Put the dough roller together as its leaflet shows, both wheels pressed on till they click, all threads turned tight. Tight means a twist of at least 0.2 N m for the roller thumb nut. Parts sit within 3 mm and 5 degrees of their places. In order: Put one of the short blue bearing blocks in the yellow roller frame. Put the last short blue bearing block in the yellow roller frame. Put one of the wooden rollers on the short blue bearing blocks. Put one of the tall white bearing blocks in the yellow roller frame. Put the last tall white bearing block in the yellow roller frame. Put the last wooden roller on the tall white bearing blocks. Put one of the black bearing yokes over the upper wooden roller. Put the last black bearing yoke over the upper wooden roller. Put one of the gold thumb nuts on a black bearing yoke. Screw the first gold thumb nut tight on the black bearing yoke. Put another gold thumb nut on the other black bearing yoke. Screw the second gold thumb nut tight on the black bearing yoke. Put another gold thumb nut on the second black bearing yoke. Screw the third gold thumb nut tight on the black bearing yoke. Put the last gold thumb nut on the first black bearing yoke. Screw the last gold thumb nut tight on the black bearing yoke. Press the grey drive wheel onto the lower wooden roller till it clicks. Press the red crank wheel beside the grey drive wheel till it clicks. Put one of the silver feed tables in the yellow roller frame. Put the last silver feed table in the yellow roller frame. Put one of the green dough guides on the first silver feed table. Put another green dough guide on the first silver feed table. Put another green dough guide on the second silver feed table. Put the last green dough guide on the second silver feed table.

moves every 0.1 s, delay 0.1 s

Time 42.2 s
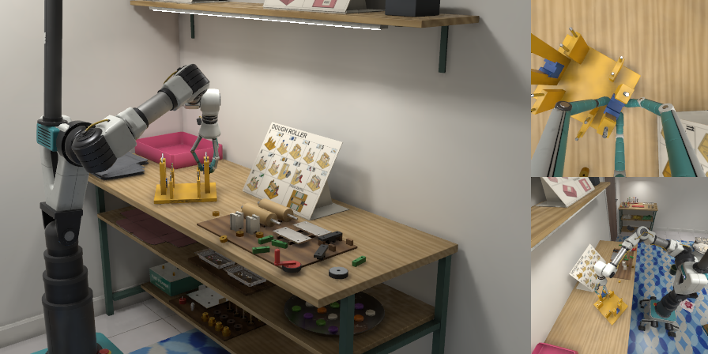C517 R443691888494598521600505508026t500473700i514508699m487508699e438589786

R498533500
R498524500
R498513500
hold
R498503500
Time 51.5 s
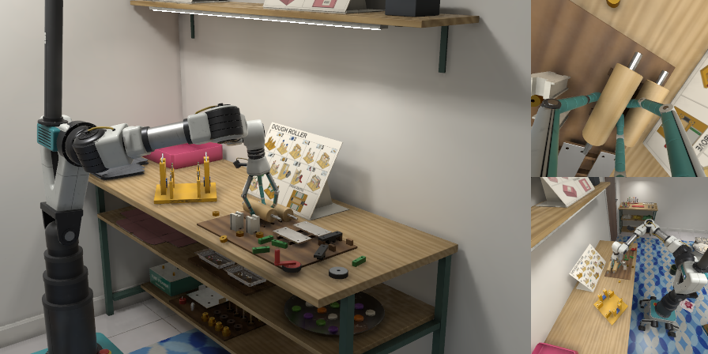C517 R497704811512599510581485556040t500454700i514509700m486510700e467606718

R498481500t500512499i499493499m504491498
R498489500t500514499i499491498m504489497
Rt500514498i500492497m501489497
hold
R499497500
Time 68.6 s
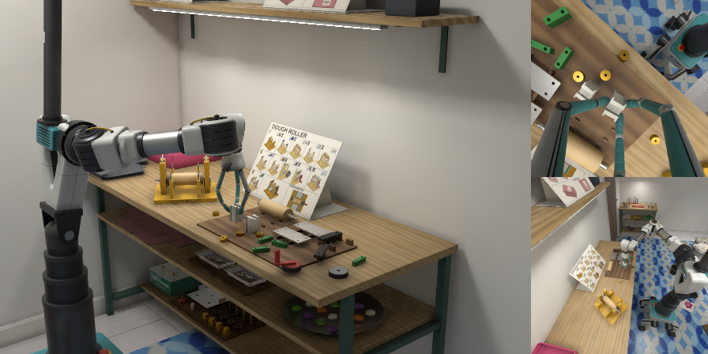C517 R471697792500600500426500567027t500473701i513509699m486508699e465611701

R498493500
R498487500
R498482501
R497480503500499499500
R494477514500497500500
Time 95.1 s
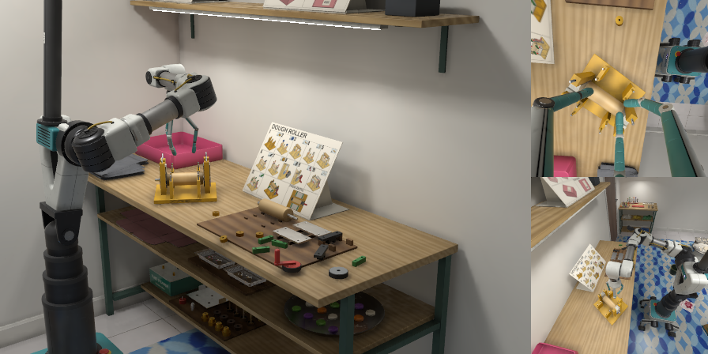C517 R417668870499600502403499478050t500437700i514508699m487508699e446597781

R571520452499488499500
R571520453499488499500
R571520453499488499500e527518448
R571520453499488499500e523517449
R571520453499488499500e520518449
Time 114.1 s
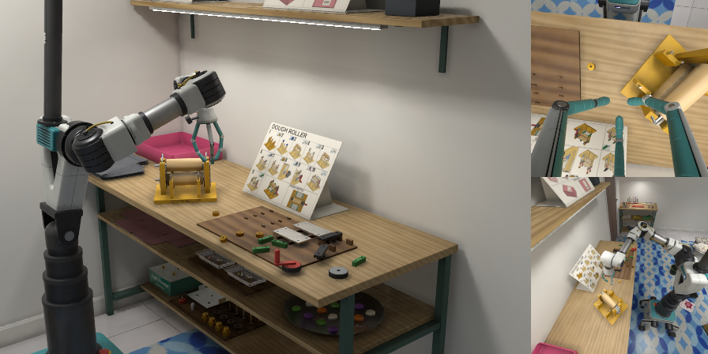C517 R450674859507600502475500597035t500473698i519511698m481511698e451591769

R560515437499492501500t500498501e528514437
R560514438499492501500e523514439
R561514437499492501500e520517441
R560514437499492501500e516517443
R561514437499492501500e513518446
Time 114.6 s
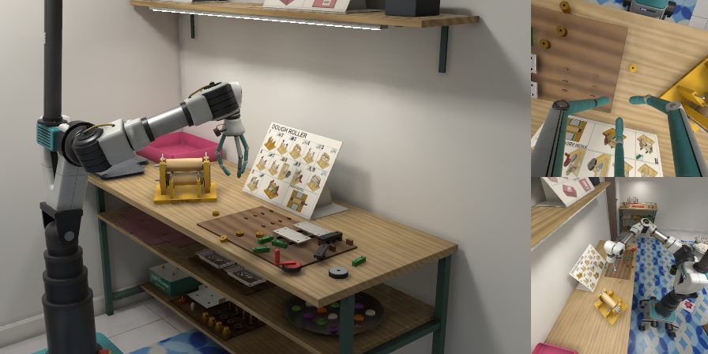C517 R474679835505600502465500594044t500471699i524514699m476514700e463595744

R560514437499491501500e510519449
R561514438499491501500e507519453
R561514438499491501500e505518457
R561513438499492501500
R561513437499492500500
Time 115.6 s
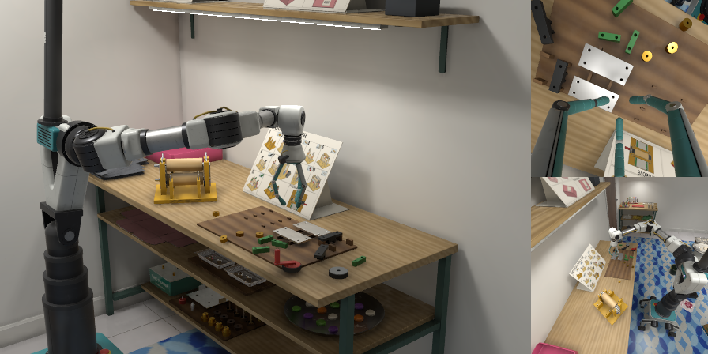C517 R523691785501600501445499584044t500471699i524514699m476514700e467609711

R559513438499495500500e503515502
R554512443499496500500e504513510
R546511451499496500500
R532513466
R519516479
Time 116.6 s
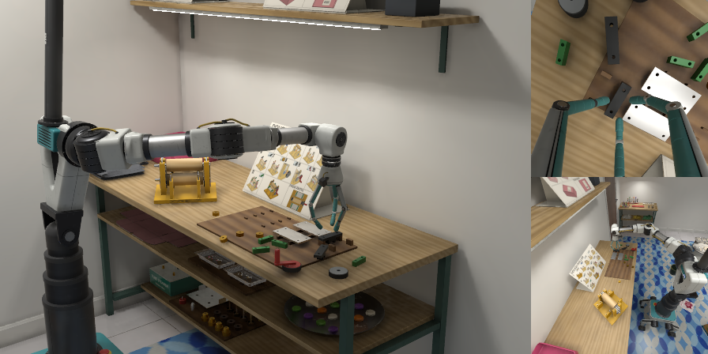C517 R549700759499600500439499579044t500471699i524514699m476514700e469617713

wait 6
R498498501
hold
hold
R497503500
R497509500500501499500
R497516500
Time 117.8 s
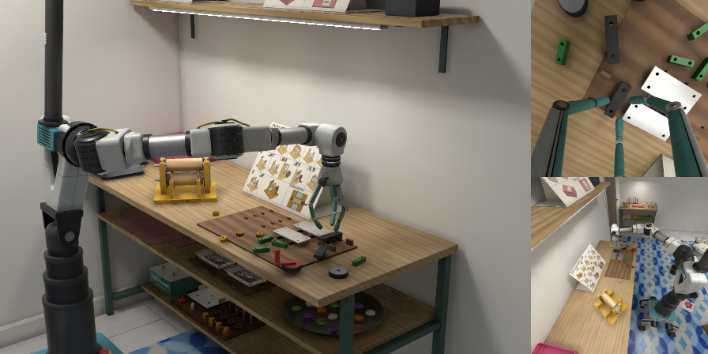C517 R549701759500600500439500579044t500471699i524514699m476514700e469617713

R498520500
R499518499
R499513499
R499507499
R499503499
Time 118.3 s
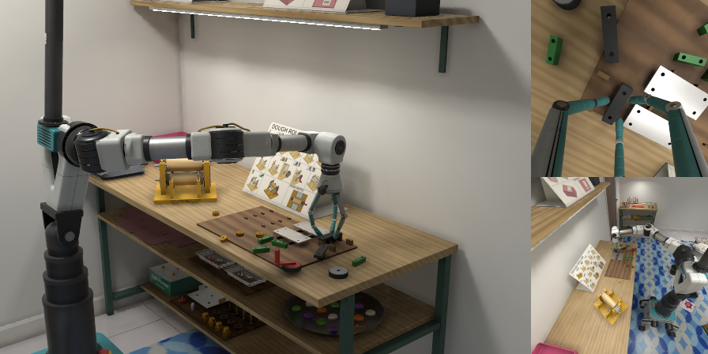C517 R549707759500600500440500580044t500471699i524514699m476514700e469620713

hold
hold
hold
Rt500505500
Rt500504501
Rt500504501
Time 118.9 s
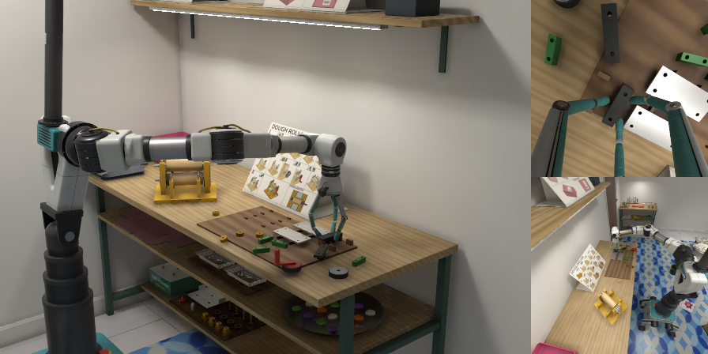C517 R549708759500600500440500580043t500472699i524514699m476514700e469621713

Rt500505500
Rt500506500
Rt500506500
Rt500506500
Rt500507499
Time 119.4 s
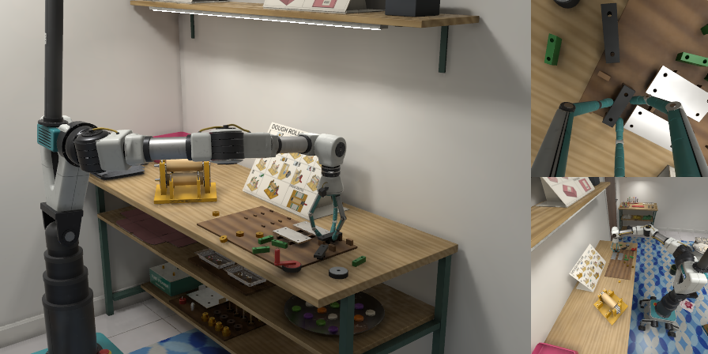C517 R549708759500600500440500580039t500480700i525515700m475515700e469621713

Rt500509498
Rt500510497
hold
hold
R498493500
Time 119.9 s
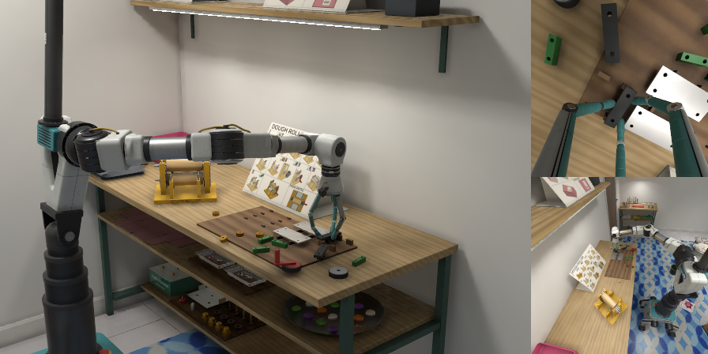C517 R549708759500600500440500580038t500484700i525518700m475517700e469621713

R498487500
R498479500e500491505
R497476499
R498480500
hold
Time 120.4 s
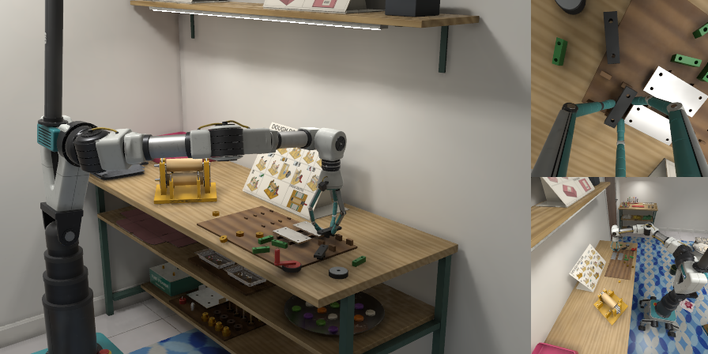C517 R549703759500600500440500580038t500485700i525518700m475517700e469618712

hold
R498497500
hold
hold
hold
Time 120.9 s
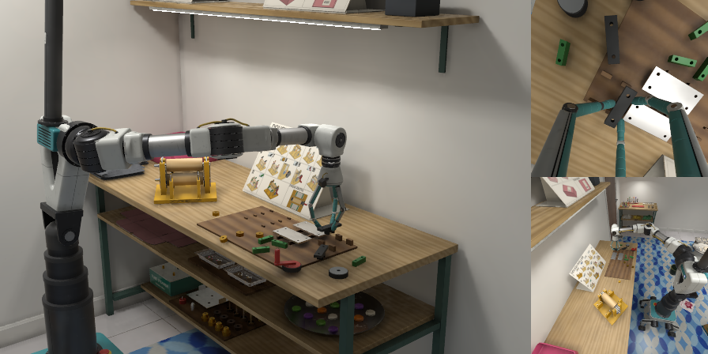C517 R549701759500600500440500580038t500485700i525518700m475517700e468617713

R497492501
R494486504
R485482515500499500500
R474482528499497500500
R462482544499494500500e499489503
R452481556500491500500e499488505
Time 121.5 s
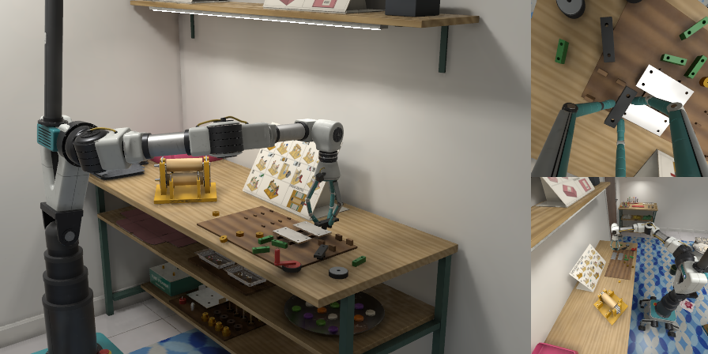C517 R546697762500600500439500579038t500485700i525518700m475517700e468615711

R446480562500489500500e499487509
R443480565500487500500e500488515
R442481566500486501500e500488521
R442481566500485501500e500487526
R442480567501484501500e500488531
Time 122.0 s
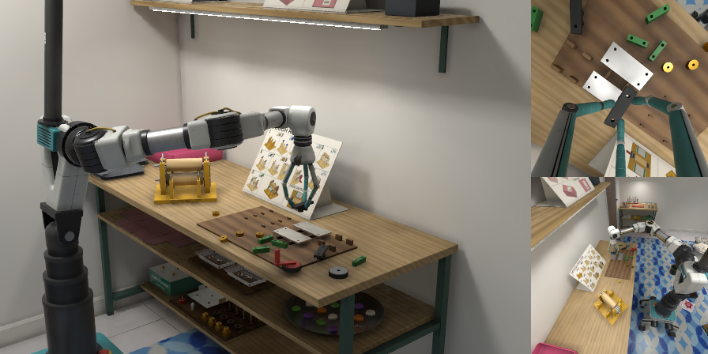C517 R527690786501600500428501569038t500485700i525518700m475517700e468609715

R442480566501483501500e499487533
R442480566501483501500e498489538
R442481566500482501500e498489542
R442481567500482501500e495490547
R442481566500481501500e493490550
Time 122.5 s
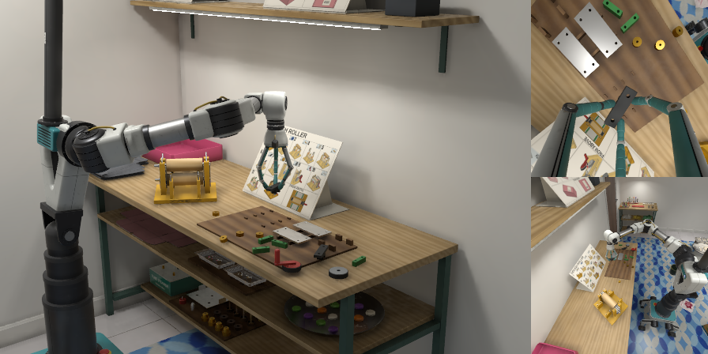C517 R505682812500600500414500552038t500485700i525518700m475517700e467604728

R442480567500481500500e490491552
R442480566501481501500e488491554
R442480567501482501500e484492555
R442481566501482501500e482494559
R442481567501483500500e478495562
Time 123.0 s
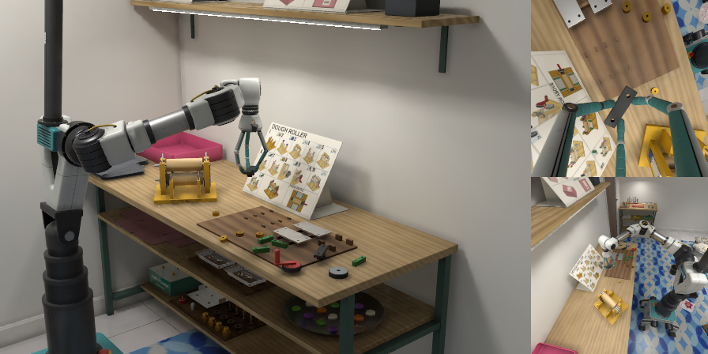C517 R483675838499600500404499528038t500485700i525518700m475517700e463599749

R442481566500483500500e472495564
R442481567500484500500e467498563
R442480566501485500500e463497565
R442481566501486500500
R444482564501487500500
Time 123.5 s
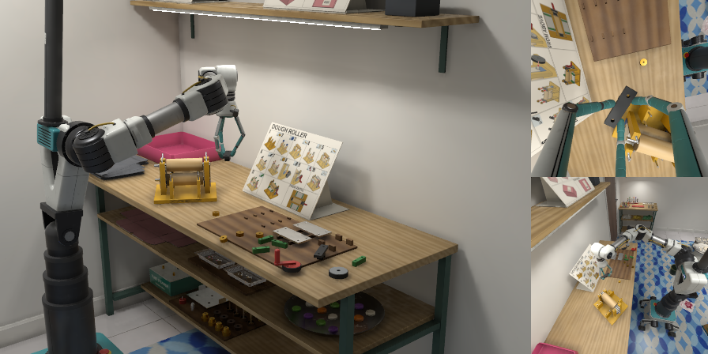C517 R460667865499600500400499506038t500485700i525518700m475517700e451597773

R449486558500489500500e449506560
R457493548500492500500e453507551
R470505532500495500500e468509534
R482517518501496500500
R492524508
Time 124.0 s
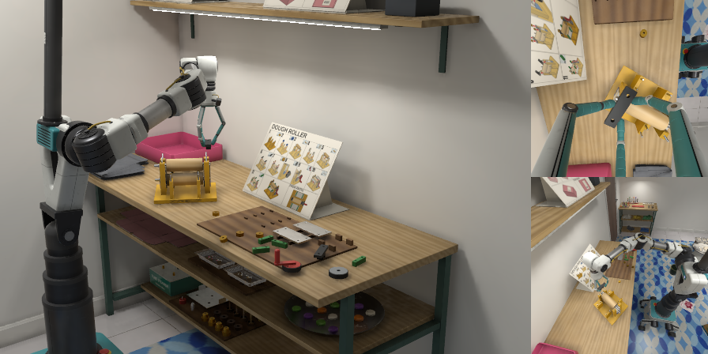C517 R442663887498600499400498492038t500485700i525518700m475517700e434598795

R496526502
R497520500
R498511500
hold
hold
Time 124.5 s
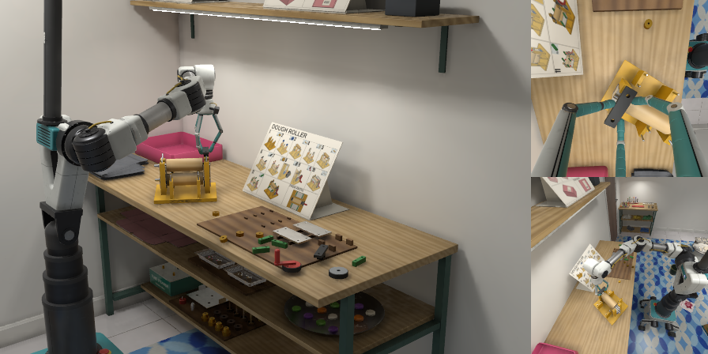C517 R440671889498600500401498489038t500485700i525518700m475517700e434602796

R499501499
hold
hold
hold
hold
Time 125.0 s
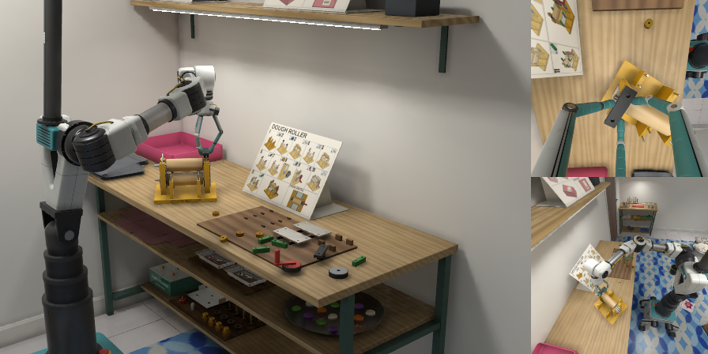C517 R440672888498600500401498489038t500485700i525518700m475517700e435603796

hold
hold
R499500500
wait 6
R498501499499500499500
R498502499
hold
R499502500
R499502500
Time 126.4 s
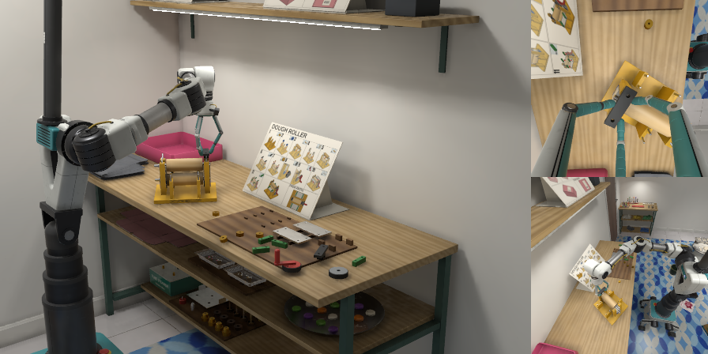C517 R440672888499600499401499489038t500485700i525518700m475517700e434603796

R499503500
R498503500
R498503499
hold
R499502500
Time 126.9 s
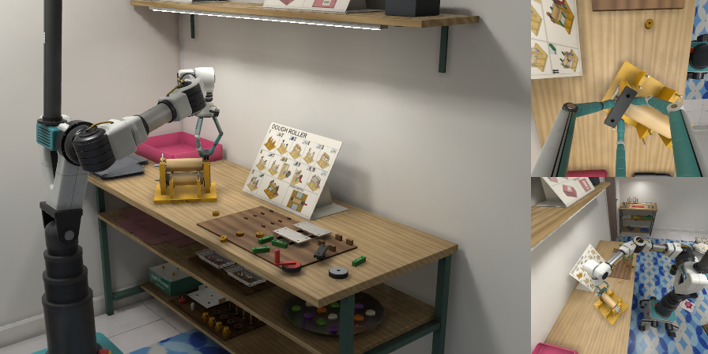C517 R440674888499600499401499489038t500485700i525518700m475517700e434604797

R499501500
hold
hold
hold
R498505500
R498510500
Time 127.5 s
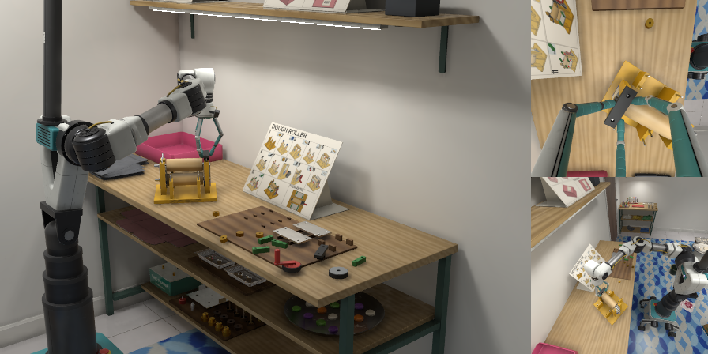C517 R441674888499600499401499489038t500485700i525518700m475518700e435604796

R498513499
R499513499e500505503
hold
hold
R498502500
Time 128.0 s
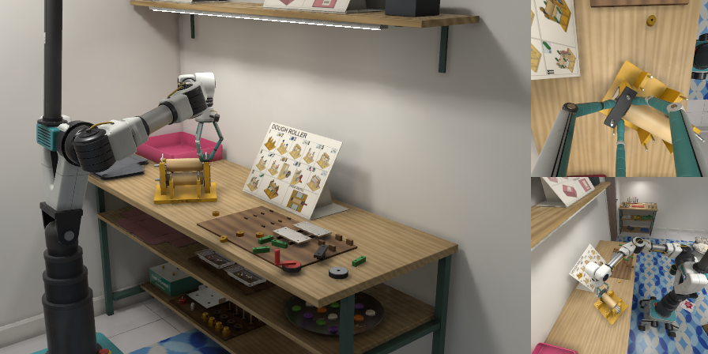C517 R441679888499600499401499490038t500485700i525518700m475518700e435605796

hold
hold
Rt500496500
Rt500497499
Rt500497499
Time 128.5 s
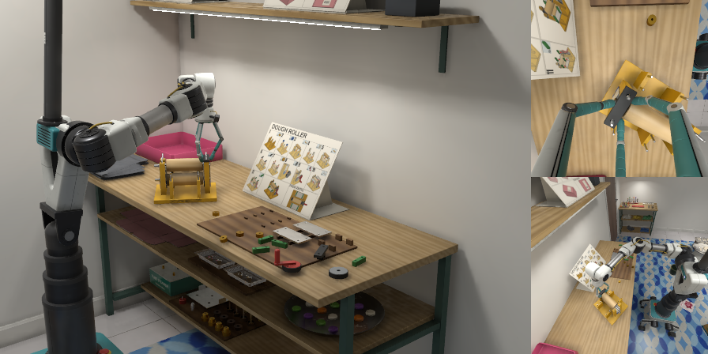C517 R440679888499600499401499489039t500482700i525517700m475517700e435605796

Rt500497499
Rt500496499
Rt500494500
Rt500492501
hold
hold
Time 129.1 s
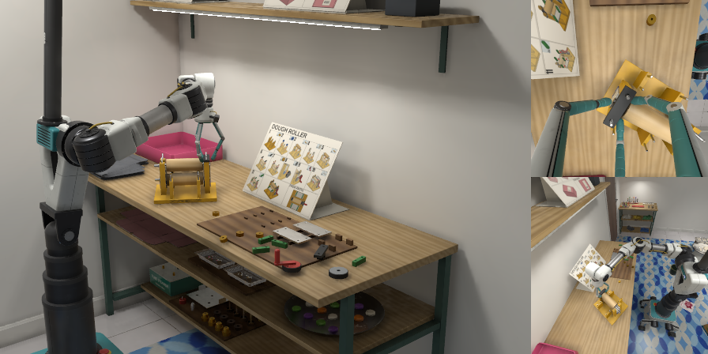C517 R440679888499600499401499489044t500474699i525516700m475516700e435605797

hold
R497499499
R494499499
R494498499
R495497499
R497491500
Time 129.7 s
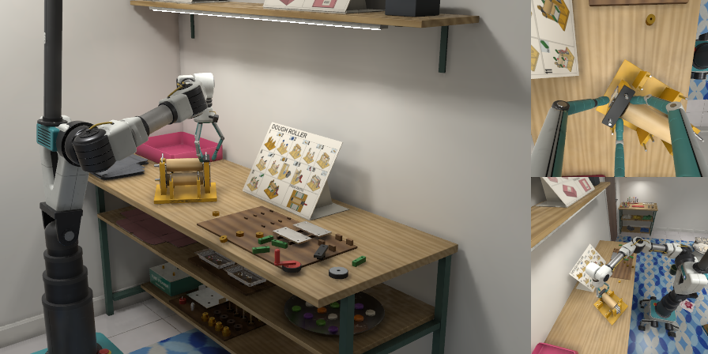C517 R440679888499600499401499489045t500471699i525515700m475514700e435605796

R498486499
R499481499500502500500
R500479496500504500500
R506478487500508500500
R514480476500512500500
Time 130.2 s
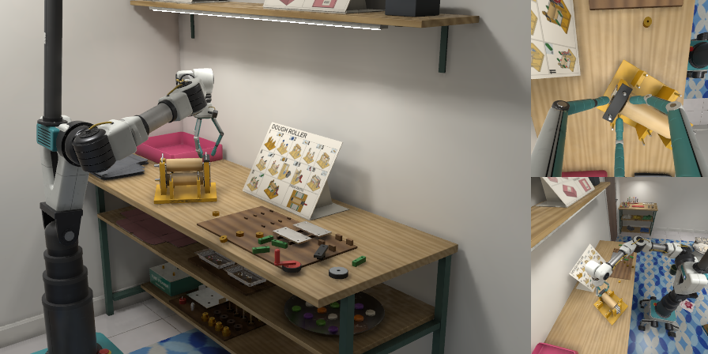C517 R439674888499600499400499491045t500471699i525515700m475514700e435603796

R524488460500519500500e530484463
R534497446500526500500e539484448
R540506434500533500500e544486437
R544511428499538500500e542491432
R545513425499542501500e538493429
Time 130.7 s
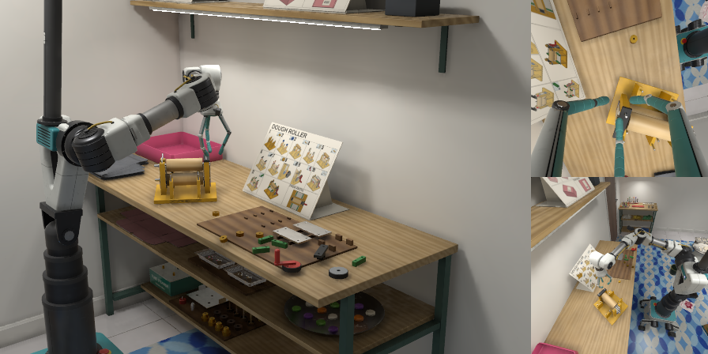C517 R449670873499600500402499518045t500471699i525515700m475514700e447596780

R545514425499546501500e533497429
R545513425500549500500e528497429
R543514426499550500500e522499430
R543513428499551500500e516497434
R542513430499552500500
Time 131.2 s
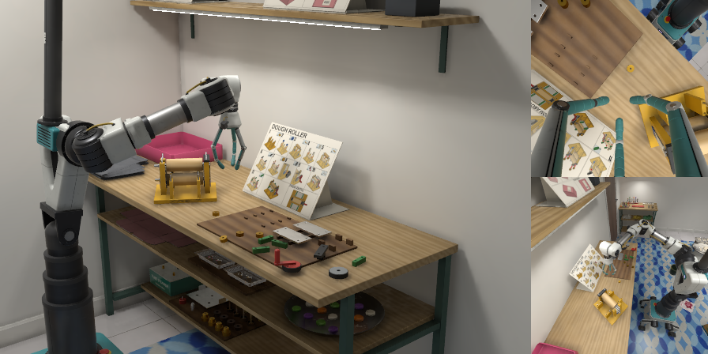C517 R468675843499600501430499572045t500471699i525515700m475514700e460594751

R541512432499552500500
R541512432499552500500e507505442
R541512433500552500500e504504445
R540512434500552500500e501504447
R540512434500552500500
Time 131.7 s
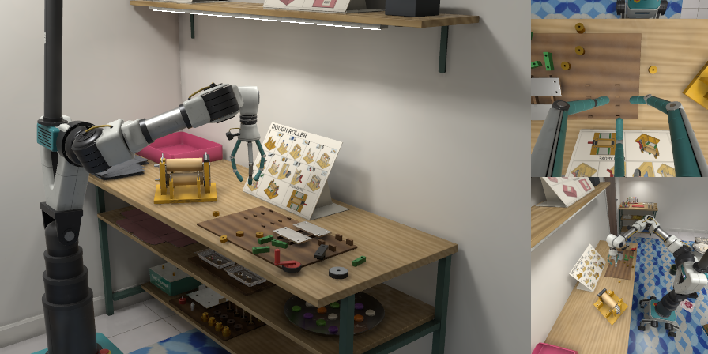C517 R485680816499600501494499600045t500471699i525515700m475514700e464594727

R540512434499552500500
R541512433499552500500e497511454
R541512433499552500500e497518454
R542512431499552500500e497522456
R543512429499552500500
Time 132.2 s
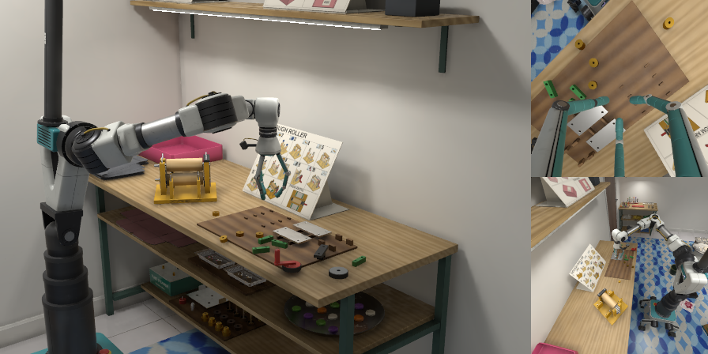C517 R502685790500600501561499580045t500471699i525515700m475514700e463597707

R544513427499551500500
R545514426499550500500e494527463
R546514425499548500500
R546513425499545499500
R546513425499541499500
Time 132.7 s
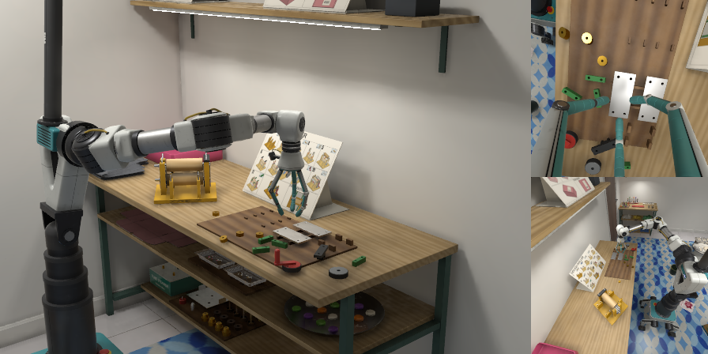C517 R520691762499600501597501523045t500471699i525515700m475514700e461607691

R545512426499537499500e497511488
R540512433499531500500
R534511443499525499500
R523513460499516499500
R513516476499509499500
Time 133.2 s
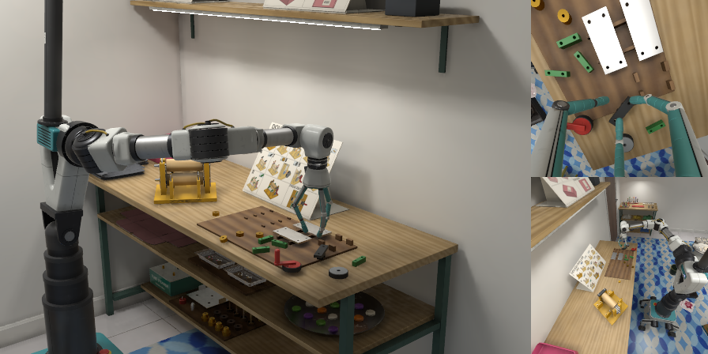C517 R537696734499600500597501474045t500471699i525515700m475514700e459612685

R505513489
R501508496
hold
hold
hold
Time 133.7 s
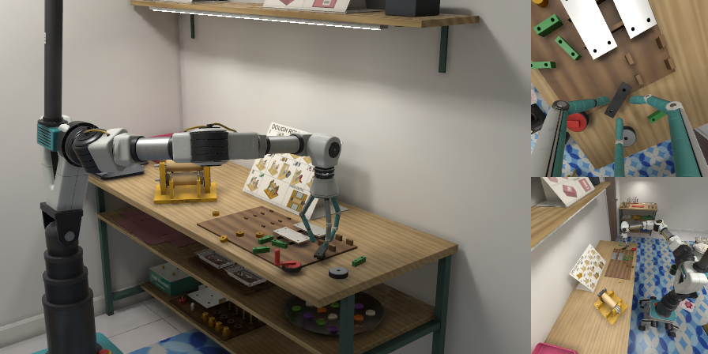C517 R541700728500600500594500466045t500471699i525515700m475514700e460614685

hold
hold
hold
R499499500
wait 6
R497498501
hold
hold
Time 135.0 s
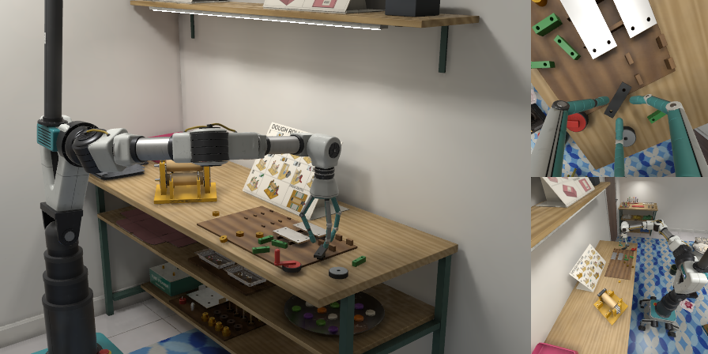C517 R541701728500600500594500466045t500471699i525515700m475514700e460614685

R498499500
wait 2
R498504500
R498509500
R498516500
R498520500501499500500e503512503
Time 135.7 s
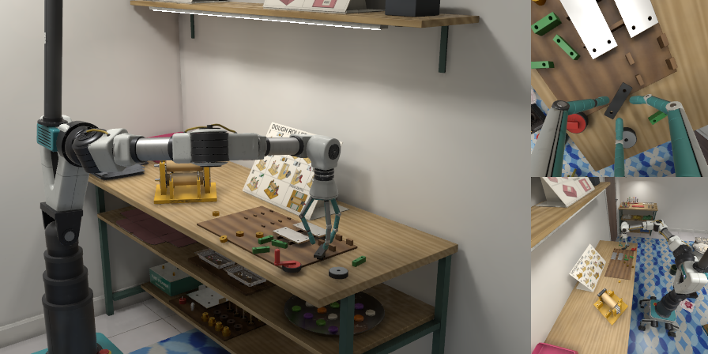C517 R541702728500600500594500466045t500471699i525515700m475514700e460614685

R498518501e502513502
R497514501
R496507501
hold
hold
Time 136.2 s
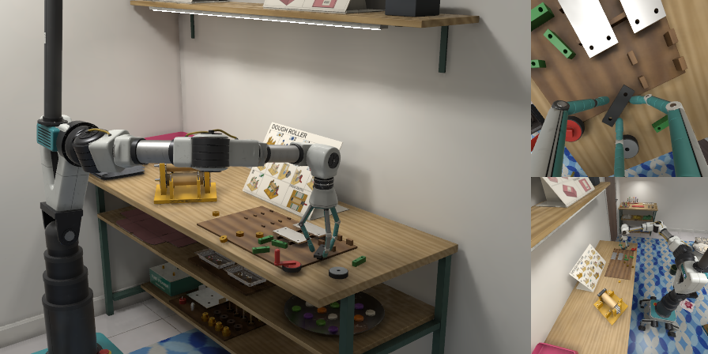C517 R541708728500600500594501467045t500471699i525515700m475514700e460618685

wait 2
Rt500504501
hold
Rt500505501
Rt500506500
Rt500507500
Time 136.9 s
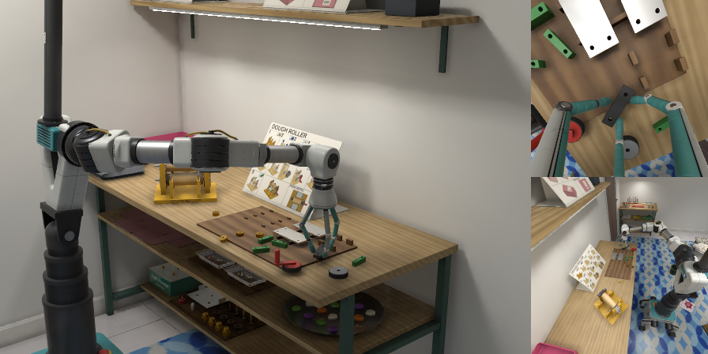C517 R541709728500600501594501467042t500475700i525515700m475514700e460618684

Rt500507499
Rt500508499
Rt500509498
Rt500510497
Rt500509497
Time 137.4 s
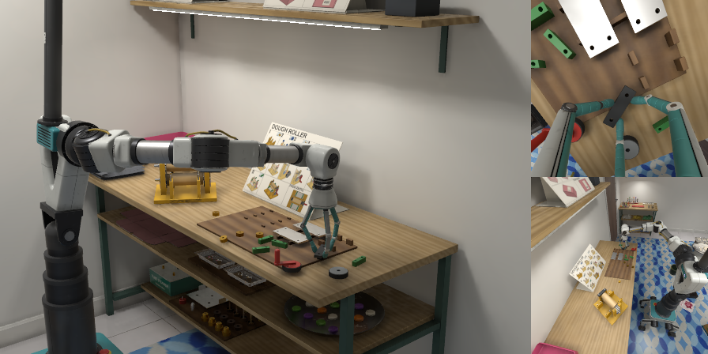C517 R541709728500600501594501467038t500483700i525516700m475516700e460618684

Rt500509497
hold
Rt500507498
hold
R498498500
R498493500
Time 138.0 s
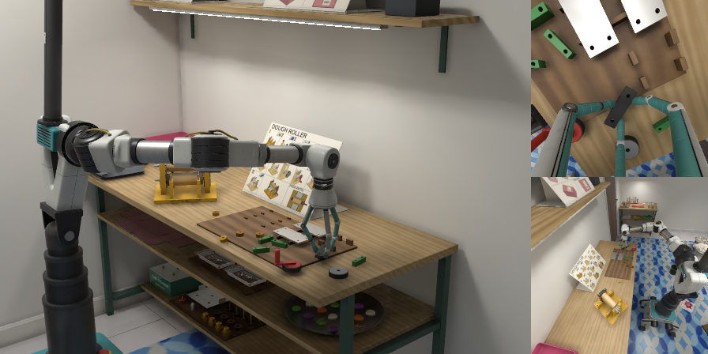C517 R541709728500600501594501467038t500485699i525518700m475518700e460618684

R498487500
R498480500
R498477500
R498481500
hold
